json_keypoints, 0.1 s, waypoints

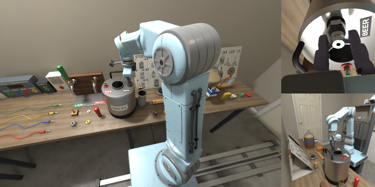R 490 146 268, 0 -1 -100, -98 17 0, 28. Camera 19 169 633, 67 -13 -73, -19 -98 0
{"arm": {"points": [490.8, 146.9, 388.4, 514.1, 141.9, 268.4, 466.5, 150.4, 268.5]}}

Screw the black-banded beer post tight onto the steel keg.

{"arm": {"points": [489.6, 153.3, 388.4, 512.7, 159.1, 268.4, 466.2, 145.8, 268.5]}}
